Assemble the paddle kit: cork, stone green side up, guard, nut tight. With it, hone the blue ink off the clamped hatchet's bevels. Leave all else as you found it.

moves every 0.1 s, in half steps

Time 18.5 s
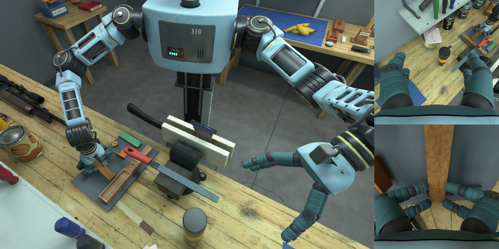C550 R408686350492600504440498420025t519480609i519522609m481518610r481483610e387610417 L539591284429567477469499595112t519566631i519434631m481434631r481566631e593593362

Rt500502499i500497499m500497498r500502498
Rt500504498i500495498m500494497r500503497
Rm500493497
hold
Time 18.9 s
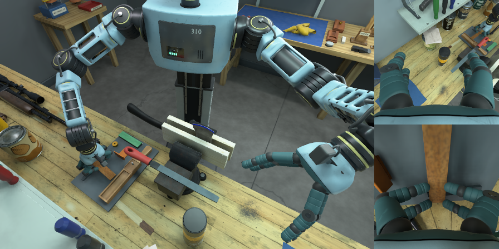C550 R408685350492600504440498420020t519483608i519519608m481518609r481484609e387610417 L539591284429567477469499595112t519566631i519434631m481434631r481566631e593593362

hold
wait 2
R501494503
R501488503
R499480502
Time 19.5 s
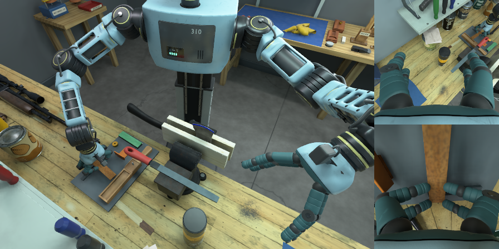C550 R408685350492600504440498420019t519483607i519518608m481518609r481483609e386610418 L539591284429567477469499595112t519566631i519434631m481434631r481566631e593593362

R499474502
R499460502500502500500
R502450501501504498500
R504454500501516498500
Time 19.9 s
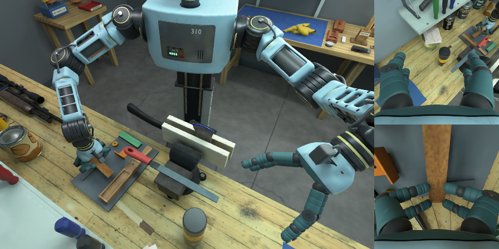C550 R408678350492600504439498421019t519483607i519518608m481518609r481483609e385608418 L539591284429567477469499595112t519566631i519434631m481434631r481566631e593593362

R510468497501530496500
R510484496501540496500
R511494494502546494500
R513498494502548494500
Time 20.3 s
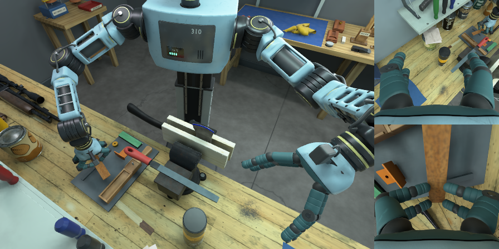C550 R409675349496600506423501437019t519483607i519518608m481518609r481483609e386608417 L539591284429567477469499595112t519566631i519434631m481434631r481566631e593593362

R513498494502548494500
R512498496502548494500
R512498496502548494500
R512500496502548494500
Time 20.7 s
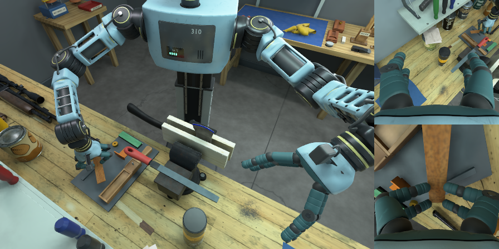C550 R412675348501600508408504461019t519483607i519518608m481518609r481483609e387609416 L539591284429567477469499595112t519566631i519434631m481434631r481566631e593593362

R512500496502550494500
R512500496501550496500
R512500496501548496500
R513498494500548496500
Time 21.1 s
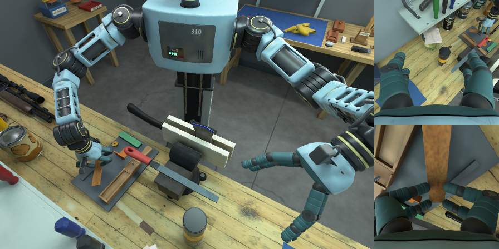C550 R414675346506599508401507488019t519483607i519518608m481518609r481483609e388610415 L539591284429567477469499595112t519566631i519434631m481434631r481566631e593593362

R513498494500548494500
R513498494500548494500
R512500496502548494500
R512500496502548494500
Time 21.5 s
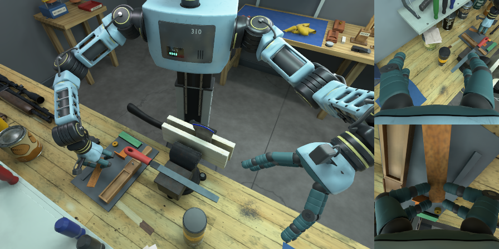C550 R416675345511599506402510517019t519483607i519518608m481518609r481483609e388611415 L539591284429567477469499595112t519566631i519434631m481434631r481566631e593593362

R512500496502548494500
R512498496502548494500
R517498494502548494500
R537498483501542496500
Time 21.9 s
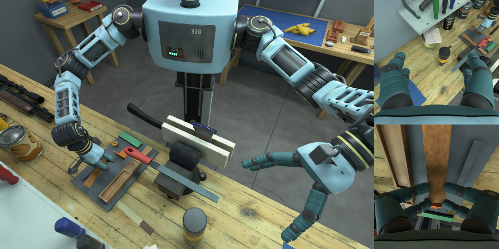C550 R419675344516599504411513543019t519483607i519518608m481518609r481483609e389612415 L539591284429567477469499595112t519566631i519434631m481434631r481566631e593593362

R559500470501532496500
R582500457501520498500
R592500453
R581504459
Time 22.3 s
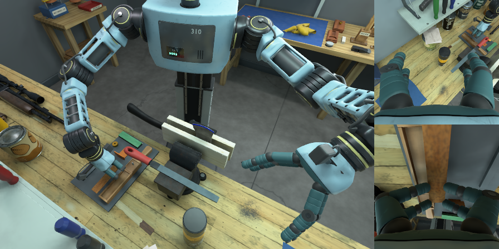C550 R432676337518598503417513553019t519483607i519518608m481518609r481483609e394615409 L539591284429567477469499595112t519566631i519434631m481434631r481566631e593593362

R558510474
R531510487
hold
hold
